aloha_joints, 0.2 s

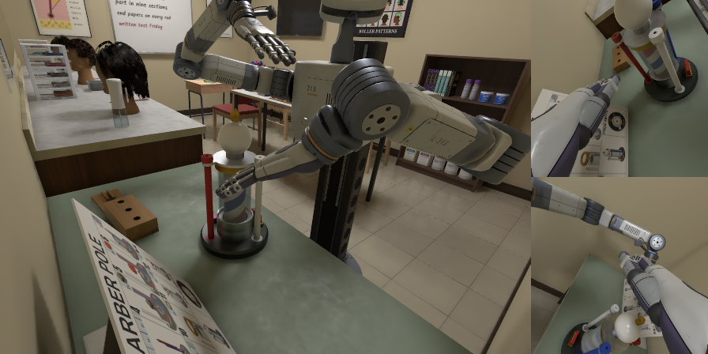R joints 102 40 -59 115 109 -72 10, 398 -19 400, 6 19 -98, 27 94 20, 29, tips 55 104 74, 26 143 97, 4 154 102, -18 145 97, -40 123 85. L joints 85 44 -67 73 108 -82 -46, 619 220 222, 0 0 -100, -24 97 0, 29, tips 56 -104 74, 27 -144 97, 4 -153 102, -18 -145 98, -40 -123 85. Torso joints 576. Base. Camera 932 446 470, -69 -58 -44, -66 75 5
[1.487, 0.764, -1.168, 1.280, 1.877, -1.439, -0.807, 0.31, 0.056, -0.104, 0.074, 0.027, -0.144, 0.097, 0.004, -0.153, 0.102, -0.018, -0.145, 0.098, -0.040, -0.123, 0.085, 1.787, 0.699, -1.032, 2.009, 1.904, -1.253, 0.182, 0.31, 0.055, 0.104, 0.074, 0.026, 0.143, 0.097, 0.004, 0.154, 0.102, -0.018, 0.145, 0.097, -0.040, 0.123, 0.085, 0.576, 0.000, 0.000, 0.000]

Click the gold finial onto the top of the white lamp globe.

[1.488, 0.763, -1.167, 1.280, 1.877, -1.440, -0.807, 0.31, 0.056, -0.105, 0.075, 0.026, -0.144, 0.097, 0.005, -0.153, 0.102, -0.018, -0.145, 0.098, -0.040, -0.123, 0.085, 1.918, 0.695, -1.006, 1.994, 2.039, -1.396, 0.236, 0.31, 0.055, 0.104, 0.074, 0.026, 0.143, 0.096, 0.004, 0.154, 0.102, -0.018, 0.144, 0.098, -0.039, 0.123, 0.085, 0.576, 0.000, 0.000, 0.000]
